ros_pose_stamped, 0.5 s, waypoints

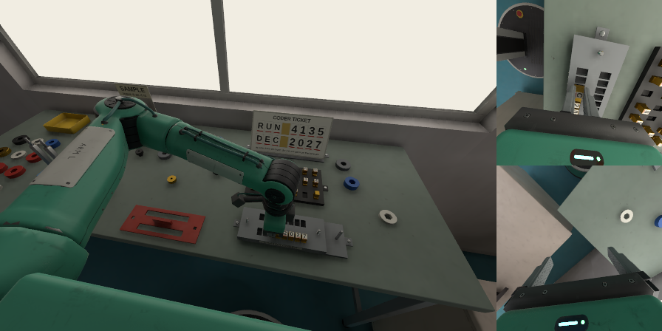R 429 -549 231, -1 0 -100, 58 81 -1, 110. L 395 -11 51, 0 0 -100, 100 -1 0, 15. Base. Camera 134 11 568, 69 12 -72, 17 -99 0
right_pose: {position: {x: 0.4286, y: -0.5488, z: 0.2307}, orientation: {x: -0.307, y: -0.952, z: 0.003, w: 0.002}}
right_gripper: {position: 0.1100}
left_pose: {position: {x: 0.3950, y: -0.0115, z: 0.0513}, orientation: {x: -0.711, y: -0.703, z: 0.001, w: 0.000}}
left_gripper: {position: 0.0150}
base: {forward: 0.0000, left: 0.0000, turn_left: 0.000}

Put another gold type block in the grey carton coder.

right_pose: {position: {x: 0.4284, y: -0.5488, z: 0.2308}, orientation: {x: -0.306, y: -0.952, z: 0.003, w: 0.002}}
left_pose: {position: {x: 0.3945, y: -0.0115, z: 0.0414}, orientation: {x: -0.711, y: -0.703, z: 0.000, w: 0.000}}
left_gripper: {position: 0.0091}
base: {forward: 0.0001, left: -0.0001, turn_left: 0.000}
